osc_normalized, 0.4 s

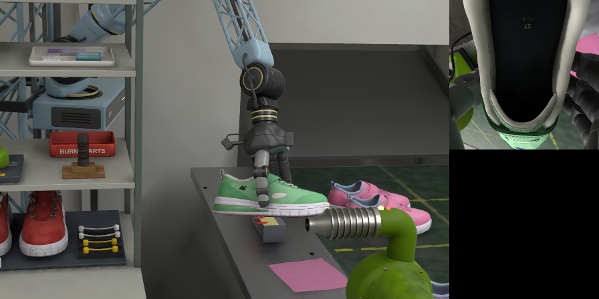R 635 -515 195, 11 -47 -88, 23 87 -43, 79, tips 0 -51 176, 30 47 178, 0 52 178, -30 56 178. Base. Camera 610 -2107 802, -5 95 -30, 100 6 4

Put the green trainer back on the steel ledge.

[0.143, 0.559, -0.083, 0.155, 0.008, 0.154, 0.16, 0.000, 0.000, 0.000, 0.000, 0.000, 0.000, 0.000, 0.000, 0.000, 0.000, 0.000, 0.000, 0.000, 0.000, 0.000]
